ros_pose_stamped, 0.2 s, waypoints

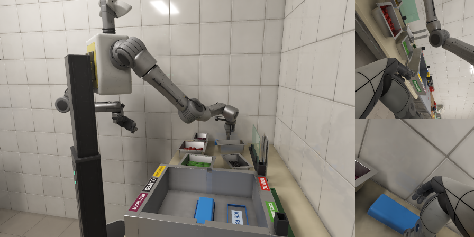R 762 -140 60, 11 11 -99, 70 69 15, 67, tips 12 9 134, 26 93 136, 7 92 135, -11 44 71. L 100 -15 214, -55 -80 24, -68 59 43, 104, tips 9 10 133, 25 -112 135, 6 -113 135, -11 -113 131. Base. Camera -255 -1215 490, 49 84 -21, 86 -51 -1
right_pose: {position: {x: 0.7624, y: -0.1397, z: 0.0601}, orientation: {x: 0.386, y: 0.919, z: 0.071, w: 0.030}}
right_gripper: {position: 0.0672}
right_thumb: {thumb_x: 0.0118, thumb_y: 0.0093, thumb_z: 0.1338}
right_index: {index_x: 0.0257, index_y: 0.0930, index_z: 0.1357}
right_middle: {middle_x: 0.0073, middle_y: 0.0923, middle_z: 0.1348}
right_ring: {ring_x: -0.0109, ring_y: 0.0436, ring_z: 0.0711}
left_pose: {position: {x: 0.0998, y: -0.0154, z: 0.2143}, orientation: {x: 0.406, y: -0.465, z: 0.199, w: 0.761}}
left_gripper: {position: 0.1037}
left_thumb: {thumb_x: 0.0088, thumb_y: 0.0099, thumb_z: 0.1331}
left_index: {index_x: 0.0249, index_y: -0.1124, index_z: 0.1349}
left_middle: {middle_x: 0.0065, middle_y: -0.1126, middle_z: 0.1353}
left_ring: {ring_x: -0.0114, ring_y: -0.1133, ring_z: 0.1313}
base: {forward: 0.0000, left: 0.0000, turn_left: 0.000}

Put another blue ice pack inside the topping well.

right_pose: {position: {x: 0.7618, y: -0.1346, z: 0.0520}, orientation: {x: 0.382, y: 0.921, z: 0.071, w: 0.029}}
right_gripper: {position: 0.0668}
right_thumb: {thumb_x: 0.0122, thumb_y: 0.0096, thumb_z: 0.1338}
right_index: {index_x: 0.0257, index_y: 0.0923, index_z: 0.1349}
right_ring: {ring_x: -0.0109, ring_y: 0.0437, ring_z: 0.0703}
left_pose: {position: {x: 0.0997, y: -0.0153, z: 0.2143}, orientation: {x: 0.406, y: -0.465, z: 0.199, w: 0.761}}
left_index: {index_x: 0.0249, index_y: -0.1125, index_z: 0.1348}
left_middle: {middle_x: 0.0065, middle_y: -0.1125, middle_z: 0.1353}
